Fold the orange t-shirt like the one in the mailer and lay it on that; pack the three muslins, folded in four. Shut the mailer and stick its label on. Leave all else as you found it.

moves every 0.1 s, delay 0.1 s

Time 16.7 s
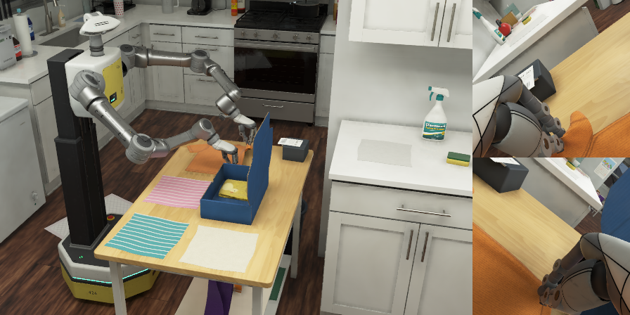C527 R491804820513599496596487476000t518548634i525555635m508548634r489551632e394756768 L512795871513599496404513524000t517458634i526446636m506447635r489449632e447714953

R492497502499500497500 L482492504499500497500t505462480
R492497502499500496500i500499500 L481494504499500497500t505462480
R491497502499500496500t502518493i498489495m500500499 L481494505499500497500t505462480
R491498502499500497500t503524490i497485494m500497499 L481495505500500497500t505462480
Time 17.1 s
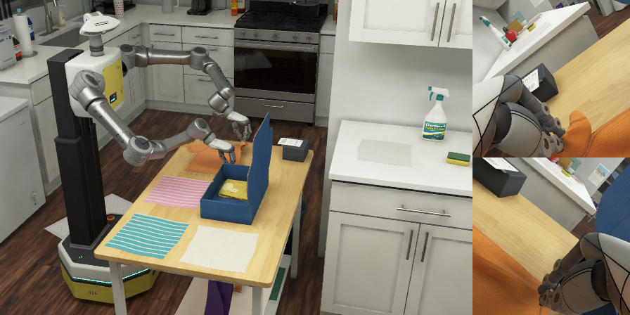C527 R488803821518598495595481476000t518547634i526556636m506551633r489555632e391758767 L505792873518598495405519524000t517458634i526446636m506447635r489449632e446712959

R492498502499500497500t503523490i496485494 L483497504500500497500t505462480
R494499501t502517493i496488495m500499500 L486498503t505462480
R496500500500500499500t500506498i497493497m500501501 L490499502500500499500t505462480
Rt500505498m500502501 Lt505462480
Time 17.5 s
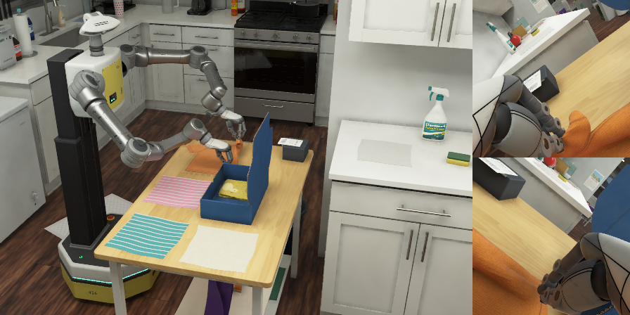C527 R486803822521598494595478476000t518549634i526557636m506551634r489555632e390759766 L500791875521598495405522524000t517458634i526446636m506447635r489449632e445712962

Rt500508497i498491497m500501500 Lt505462480
Rt501511496i498490497 Lt505462480
Rt501514494i497489495m500499499 Lt505462480
Rt501510496i497490496m499500500 Lt505462480
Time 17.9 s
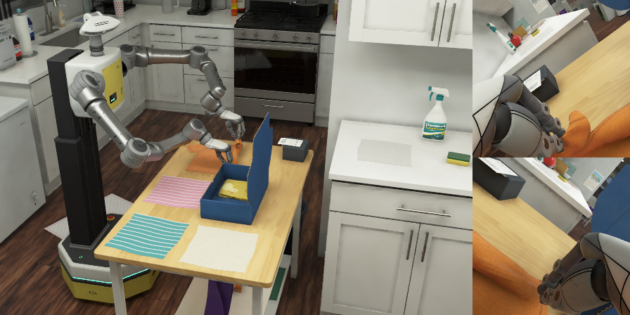C527 R486803822521598494595478476000t518549634i526557636m506551633r489555632e390759766 L500791874521598495405522524000t517458634i526446636m506447635r489449632e445712962

Rt501512495i497490496m500499500 Lt505462480
Rt502518492i497485494m500498499 L498498500t505462480
Rt502518492i497485494 Lt505462480
Rt501516493i496487494 L498499500t505462480
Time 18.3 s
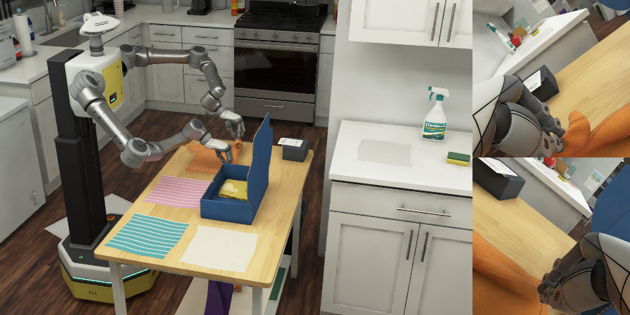C527 R486803822521598494595478476000t519550633i527557636m506551633r489555632e390759766 L500791874521598495405522524000t517458634i526446636m506447635r489449632e445712962

Rt501516493 Lt505462480
Rt501517492i495486494 Lt505462480
Rt502522490i496482493m500497499 Lt505462480
Rt502522489i496481492m500496498 Lt505462480
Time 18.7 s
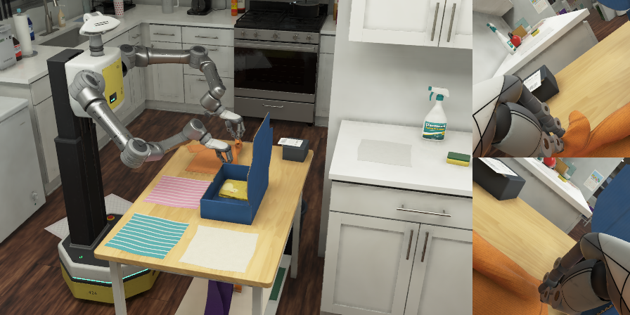C527 R486803822521598494595478476000t519551633i525558637m506551633r489555632e390759766 L499791874521598495405522524000t517458634i526446636m506447635r489449632e445712962

Rt501517492i497484493m500498499 Lt505462480
Rt501511495i498487495m499500500 Lt505462480
Rt501516493i499484494m500499500 Lt505462480
Rt502519491i496483493m500497499 Lt505462480
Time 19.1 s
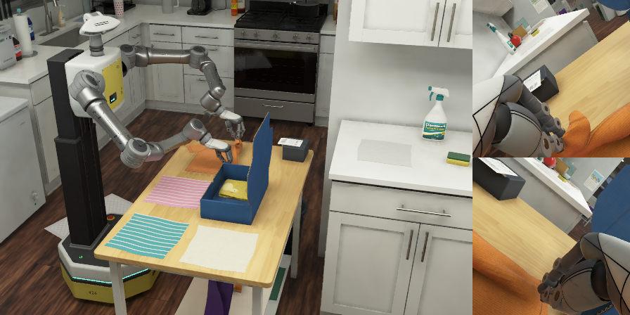C527 R486803822521598494595478476000t519551633i526558637m506551633r489555632e390759766 L499791874521598495405522524000t517458634i526446636m506447635r489449632e445712962

Rt502519491i496483493 Lt505462480
Rt501514494i496487494m500499499 Lt505462480
Rt501513495i496487495 Lt505462480
Rt501515493i496486494 Lt505462480
Rt502517492i496484494m500498499 Lt505462480
Rt501515493i496486494 Lt505462480
Rt501517492i495485493 Lt505462480
Rt501516493i495486494 Lt505462480
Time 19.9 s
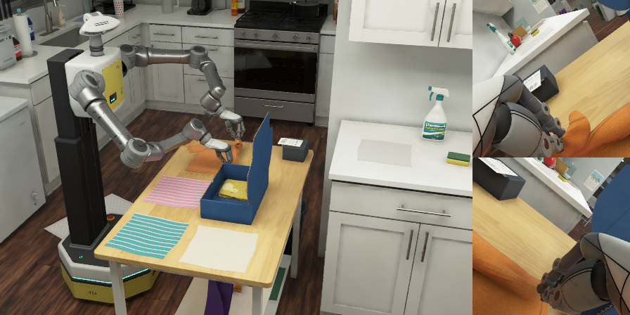C527 R486803822521598494595478476000t519551633i527558636m507551633r489555632e390759766 L499791874521598495405522524000t517458634i526446636m506447635r489449632e445712962

Rt502519491i496483493m499497499 Lt505462480
Rt502521490i496481492m499497498 Lt505462480
Rt501518492i495483494m500497499 Lt505462480
Rt501517492i495484493 Lt505462480
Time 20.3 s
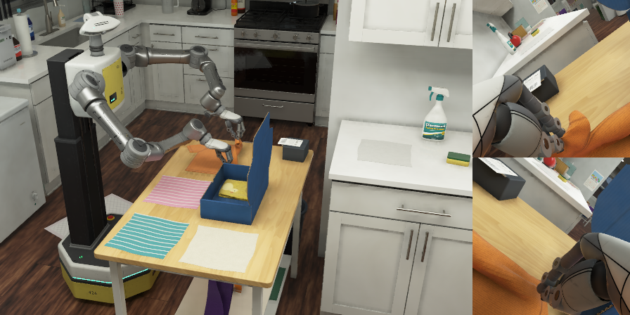C527 R486803822521598494595478476000t519552633i526559637m506550633r489555632e390759766 L499791874521598495405522524000t517458634i526446636m506447635r489449632e445712962

Rt501511495i497486494m500499500 Lt505462480
Rt500504499i498491497m500502501 Lt505462480
Rt500508497i496489496m500501500 Lt505462480
Rt501510496 Lt505462480
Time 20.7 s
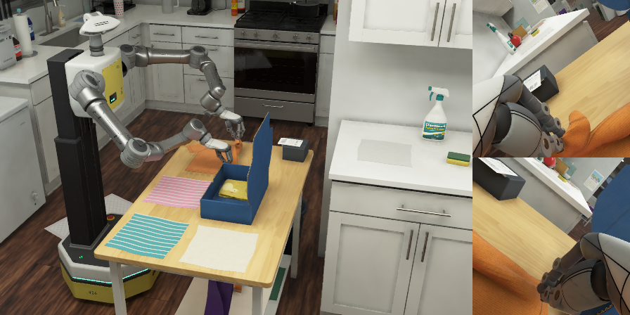C527 R486803822521598494595478476000t519551633i526559637m506551633r489555632e390759766 L499791874521598495405522524000t517458634i526446636m506447635r489449632e445712962

Rt500506497i497490496 Lt505462480
Rt500508496i497489495 Lt505462480
Rt501513495i497486495m500499500 Lt505462480
Rt503524488i495480491m500496498 Lt505462480
Rt502521490i495481492 Lt505462480
Rt500508496i497488495m500501500 Lt505462480
Rt500508497 Lt505462480
Rt501512495i496487495m499500500 Lt505462480
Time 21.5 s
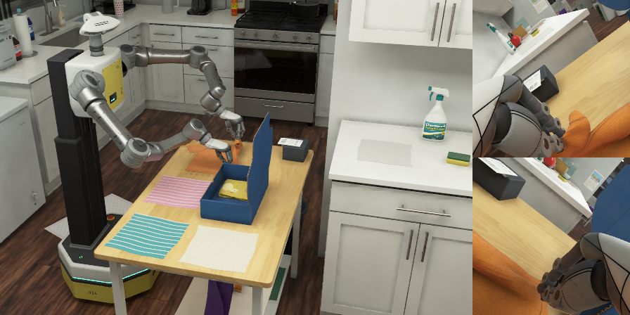C527 R486803822521598494595478476000t519552633i527558636m506551633r489555632e390759766 L499791874521598495405522524000t517458634i526446636m506447635r489449632e445712962

Rt502520490i494482493m499497499 Lt505462480
Rt501517492i495484493m500498499 Lt505462480
Rt501514494i496484494 Lt505462480
Rt501513494m500499500 Lt505462480
Rt501513494i496485494 Lt505462480
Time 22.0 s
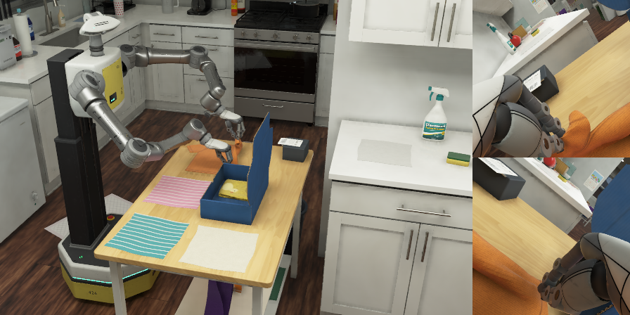C527 R486803822521598494595478476000t519552633i526559637m506550633r489555632e390759766 L499791874521598495405522524000t517458634i526446636m506447635r489449632e445712962

Rt500510496i497486495m500500501 Lt505462480
Rt500509496i497487495m500501500 Lt505462480
Rt500507497i497488495 Lt505462480
Rt500507497i497488496 Lt505462480
Rt501517492i496483493m500498499 Lt505462480
Rt502518492 Lt505462480
Rt501516493m500499500 Lt505462480
Rt501515493i497484493 Lt505462480
Rt501511495i497485494m501500500 Lt505462480
Rt501512495 Lt505462480
Rt501514494i496485494m500499499 Lt505462480
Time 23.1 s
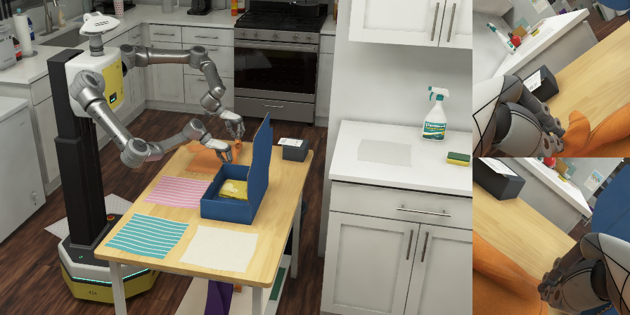C527 R486803822521598494595478476000t519552632i526559637m506550633r489555632e390759766 L499791874521598495405522524000t517458634i526446636m506447635r489449632e445712962

Rt501513494 Lt505462480
Rt501512495m499500500 Lt505462480
Rt501514494i496484494m500499500 Lt505462480
Rt501515493i496483494 Lt505462480
Rt501512494i497484494 Lt505462480
Rt500506498i498488496m500502501 Lt505462480
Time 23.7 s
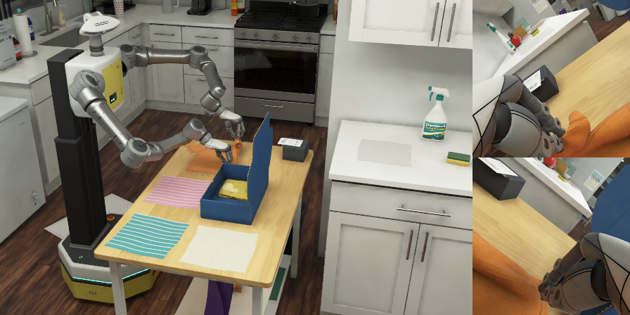C527 R486803822521598494595478476000t519552632i526559637m506550633r489555632e390759766 L499791874521598495405522524000t517458634i526446636m506447635r489449632e445712962

Rt500506498 Lt505462480
Rt500509496i496488495m500501500 Lt505462480
Rt500506498i497490496m500502501 Lt505462480
Rt500508497i497488496m500501501 Lt505462480
R500498500t499502498i498493497m500505501r500504500 L498499501t505462480
R503496500500500502500t497485502i500508500m501520504r500513501 L496499501t505462480
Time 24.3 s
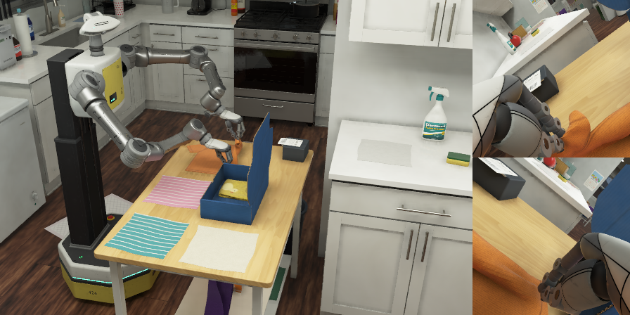C527 R486803822521598494595478476000t519552633i526559637m506551633r489556632e390759766 L499791875521598495405522524000t517458634i526446636m506447635r489449632e445712962

R506494500501500503500t495471502i502524500m501532503r500525501 L495499501499500499500t505462480
R509494500501500504500t494467502i500527499m500534502r500525500 L493499502t505462480
R511495499501500505500t496475500m500519499 L491500502500500499500t505462480
R512495500502500506500t498487499i498509499r500510499 L490500502500500498500t505462480
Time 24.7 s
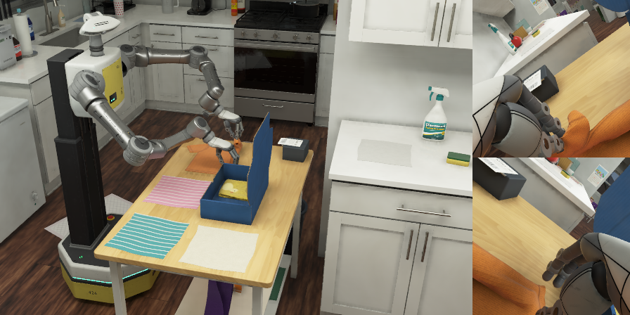C527 R490801822515599495596484476051t513519635i526585636m506587636r489584632e394756768 L497791875522597494406523524000t517458634i526446636m506447635r489449632e444713963

R511497500502500506500e514488507 L490500503t505462480
R511499500501500506500 L489500503500500498500t505462480
R510502499501500506500 L488502503499500498500t505462480
R509504499502500505500 L488503503499500498500t505462480
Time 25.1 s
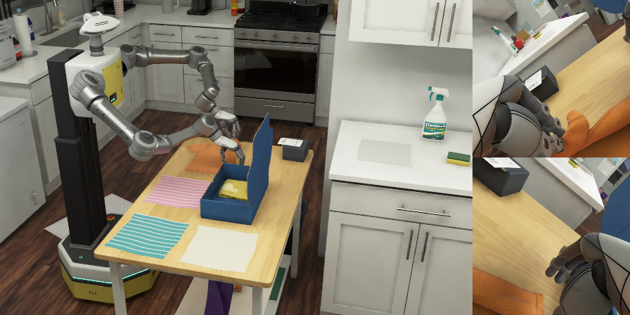C527 R495801822505600498597494476059t513513634i525589636m507588636r489589632e399752771 L493792876525597493406526524000t517458634i526446636m506447635r489449632e443714966

R508505499502500504500 L490503502t505462480
R506505500501500503500 L492502501500500499500t505462480
R503503500500500502500 L494501500t505462480
Lt505462480
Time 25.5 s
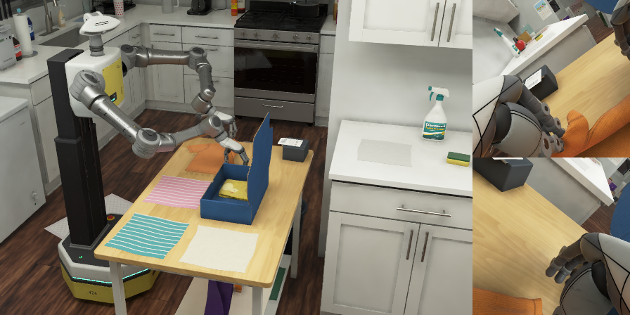C527 R498804822500600500597500476059t512513634i525589636m507588636r489589632e401751773 L490793877526596493407527523000t517458634i526446636m506447635r489449632e443715967

L498499500t505462480
Lt505462480
Lt505462480
Lt505462480
Rt501503500i500498500m500497500r500498500 Lt505462480
R497500501500498500500t501505500i500496500m500495500r500495500 Lt505462480
R496500503500495500500t501505500i500496500m500495500r500495500 Lt505462480
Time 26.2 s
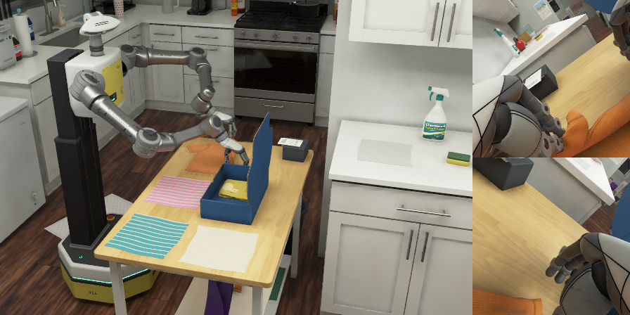C527 R498804822500600499597500476056t513515634i525588636m507587636r489588632e401751773 L490793877526596493407527523000t517458634i526446636m506447635r489449632e443715967

R495500504500492500500t500501500i500499500m500499500 Lt505462480
R495501505500489500500t500508499i500495499m500497499 Lt505462480
R495503505501488500500t500501500i500497500m500499500 Lt505462480
R495503504501488500500t500504500i500496500m500498500 Lt505462480
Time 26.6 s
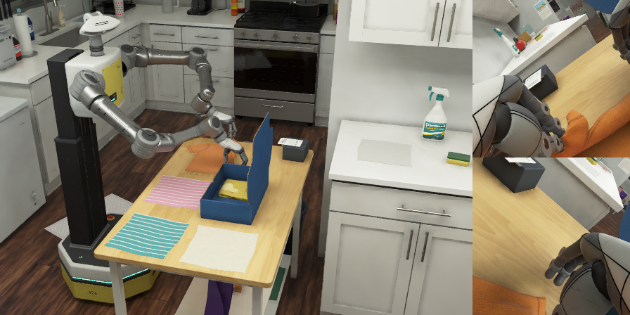C527 R496804824500600499599500489045t514521634i525583635m507583635r489584632e400751771 L490793877526596493407527524000t517458634i526446636m506447635r489449632e443715967

R496504502500489500500t499497500i500501500m500501500 Lt505462480
R497506501500491500500i500501500 Lt505462480
R497508501 Lt505462480
R498509500501498500500e500501501 Lt505462480
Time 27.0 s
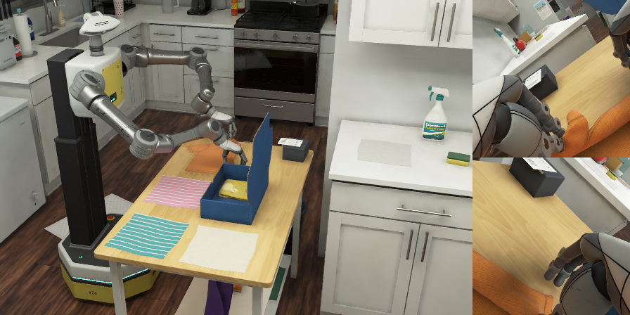C527 R495807824500600499600500504047t513519634i525582636m507583635r489584632e399751769 L490793877526596493407527524000t517458634i526446636m506447635r489449632e443715967

R499508501 Lt505462480
R499505500 Lt505462480
R498503500 Lt505462480
Lt505462480
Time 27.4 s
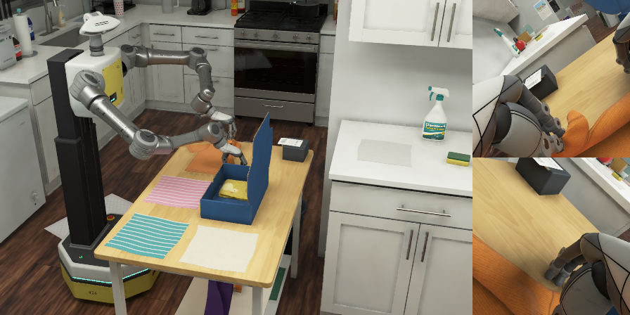C527 R495810825500600500600500504048t513519634i525583636m507583635r489584632e398751769 L490793877526596493407527524000t517458634i526446636m506447635r489449632e443715967

Rt500500501 Lt505462480
R499500500 Lt505462480
Lt505462480
Rt500499500 Lt505462480
Rt500501500i500499500r500499500 Lt505462480
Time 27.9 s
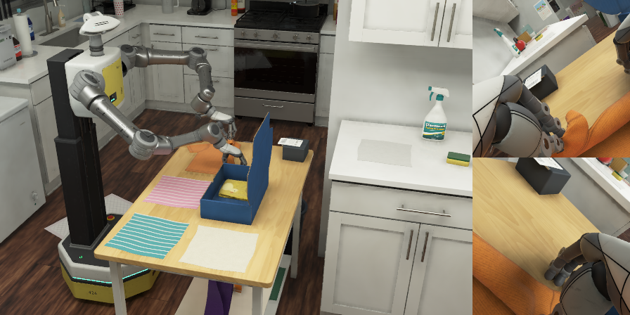C527 R495810825500600500600500504047t513520634i525583636m507583635r489584632e398751769 L489793877526596493407527524000t517458634i526446636m506447635r489449632e443715967

R498500500t501504500i500496500m500496500r500496500 Lt505462480
R496500500t501505500i500494500m500495500r500494500 Lt505462480
R494500500t501505500i500494500m500495500r500494500 Lt505462480
R494500500t501505500i500494500m500495500r500494500 Lt505462480
R494500500t501504500i500494500m500495500r500494500 Lt505462480
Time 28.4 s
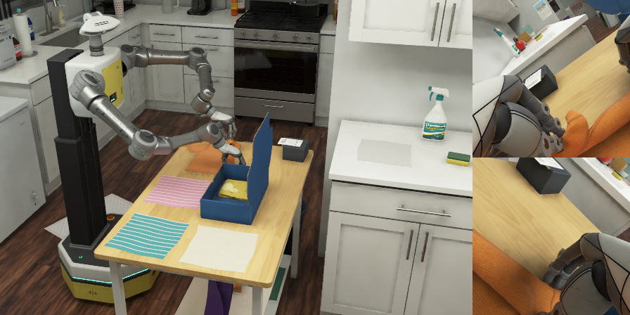C527 R493810825500600500600500504034t514525634i525575636m507577635r489576632e397752768 L489793877526596493407527524000t517458634i526446636m506447635r489449632e443715967

R494500500t501504500i500494500m500495500r500494500 Lt505462480
R494500500t501503500i500494500m500495500r500494500 Lt505462480
R494500499t501503500i500494500m500495500r500494500 Lt505462480
R493500499t500503500i500494500m500495500r500494500 Lt505462480
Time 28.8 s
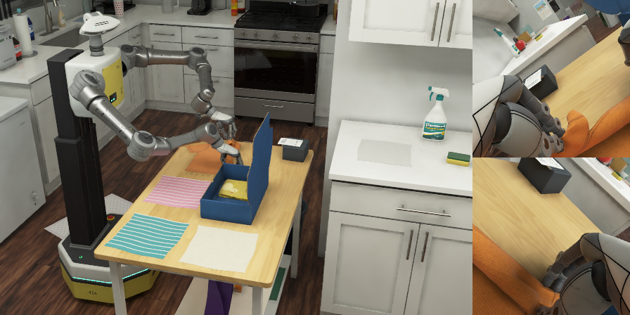C527 R491810825500600500600500505023t515530634i525568636m507571635r489569632e396752767 L490793877526596493407527524000t517458634i526446636m506447635r489449632e443715967

R493500500t500502500i500494499m500495500r500494500 Lt505462480
R495500500t500502501i500494500m500495500r500494500 Lt505462480
Rt500502501i500495500m500495500r500494500 Lt505462480
Rt500503501i500495500m500495500r500494500 Lt505462480
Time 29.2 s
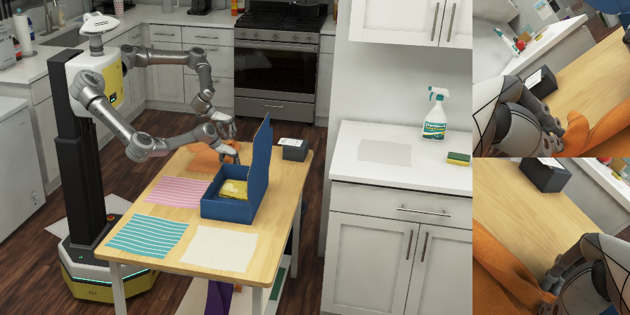C527 R489810824500600500600500504012t516535634i525561636m507565635r489561632e395753766 L489793877526596493407527524000t517458634i526446636m506447635r489449632e443715967

Rt501504500i500494500m500495500r500494499 Lt505462480
Rt501506500i500494500m500495500r500494499 Lt505462480
Rt501506500i500493499m500495500r500495500 Lt505462480
Rt501506500m500494500 Lt505462480
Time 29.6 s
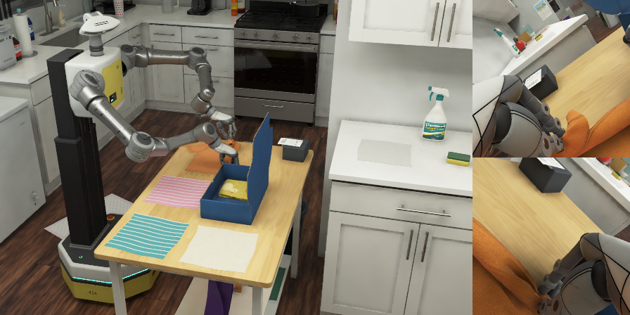C527 R489810824500600500600500504003t516538635i525555636m507559636r489554631e395753766 L489793877526596493407527524000t517458634i526446636m506447635r489449632e443715967

Rt500502499m500494499 Lt505462480
Rt501506499i499497499 Lt505462480
Rt503522493i497490496m499494497 Lt505462480
Rt504535485i494483492m499491494 Lt505462480
R498499500500501499500t506543479i493479489m499488493 Lt505462480
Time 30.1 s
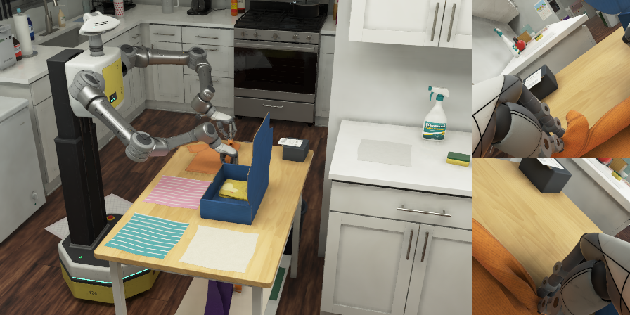C527 R489810824500600500600500504000t517540635i526552635m506556636r489552632e395753766 L489793877526596493407527524000t517458634i526446636m506447635r489449632e443715967

R498496500500503497500t506542479 Lt505462480
R498492500500504496500t506541479 Lt505462480
R498490500500504496500t505539479m498487493 Lt505462480
R497490500499505495500t505537480 Lt505462480
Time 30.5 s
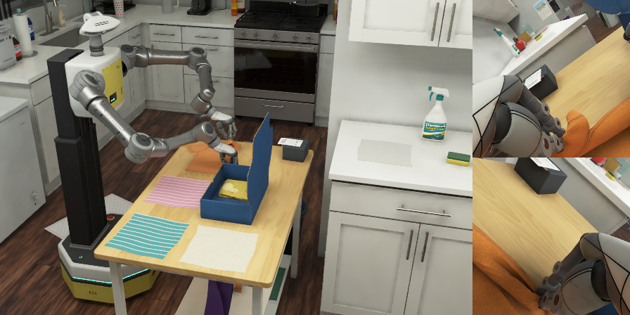C527 R489808824504600500600496500000t518545634i525552635m507557636r489552632e394754766 L490793877526596493407527524000t517458634i526446636m506447635r489449632e443715967

R496491500499506495500t505536481i493479489 Lt505462480
R496492500499507495500t504530483m501496498 Lt505462480
R496493500500507495500t503529483 Lt505462480
R495495500500508495500t503529483 Lt505462480
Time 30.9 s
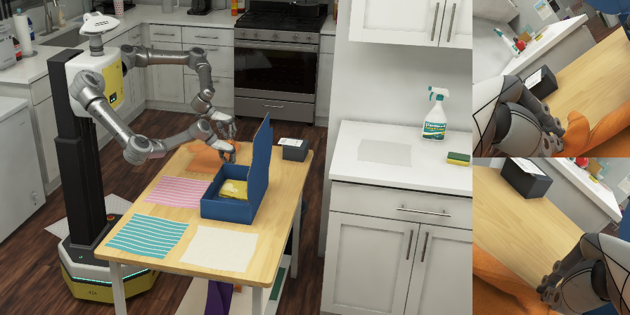C527 R488804824511599498599489491000t519551632i527555636m505546631r489551631e392757766 L489793877526596493407527524000t517458634i526446636m506447635r489449632e443715967

R494495499499508495500t503529483 Lt505462480
R494495499499507495500t503529483e498505503 Lt505462480
R495497499499506496500t503529483 Lt505462480
R496499499499505497500t503529483 Lt505462480
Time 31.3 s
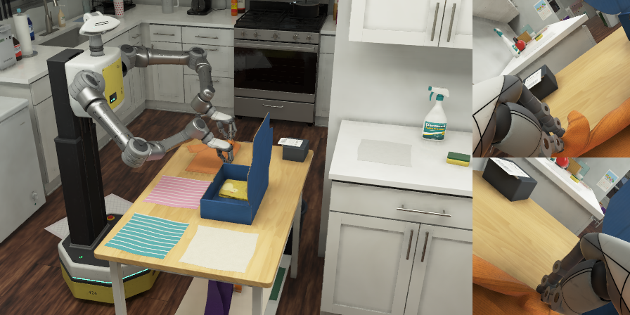C527 R487803824518598496596482481000t519551632i527555636m505546631r489551632e390760767 L489793877526596493407527524000t517458634i526446636m506447635r489449632e443715967

R496499500499504497500t503529483 Lt505462480
Rt503529483 Lt505462480
Rt503529483 Lt505462480
Rt503529483 Lt505462480
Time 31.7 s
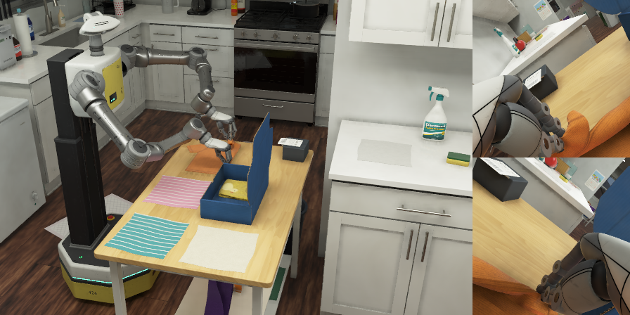C527 R486803823520598494595479477000t519551632i527555636m505546631r489551632e389761768 L490793877526596493407527524000t517457634i526446636m506447635r489449632e443715967

Rt503529483 Lt505462480
Rt503529483 Lt505462480
R498499500t503529483 L498499500500500499500t505462480
R496500500500500499500t503529483 L496501501t505462480
R493500501500500498500t503529483 L494502501500500498500t505462480
R491500501500500498500t503529483 L493502502t505462480
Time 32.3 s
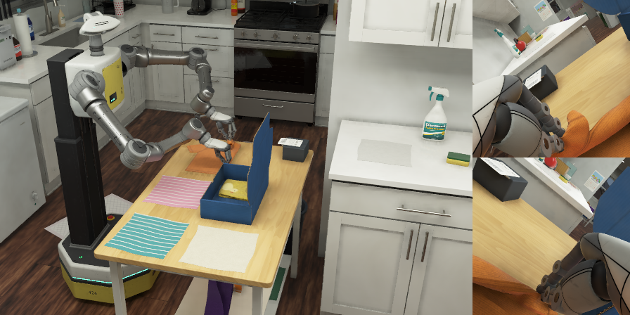C527 R485803824522597494595478477000t519551632i527555636m505546631r489551632e388762767 L489794877528596493407529524000t517457634i526446636m506447635r489449632e443716967

R491500501499500498500t503529483 L493503502500500498500t505462480
R492500501499500498500t503529483 L493503501t505462480
R493500501499500498500t503529483 L494502501499500499500t505462480
R495500500t503529483 L496501501t505462480
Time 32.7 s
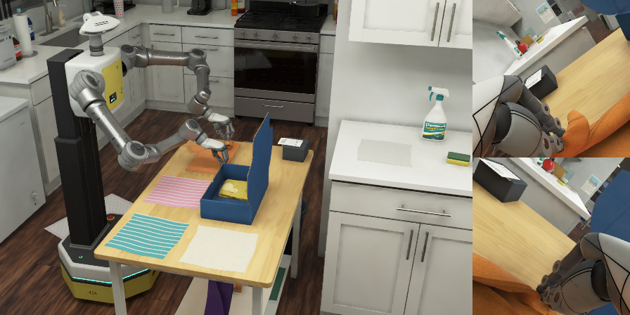C527 R482803824524597493594475477000t519551632i527555636m505546631r489551632e386764767 L486795878530595492408531523000t517457634i526446636m506447635r489449632e442718968

R497500500500500499500t503529483 Lt505462480
Rt503529483 Lt505462480
Rt503529483 Lt505462480
Rt503529483 Lt505462480
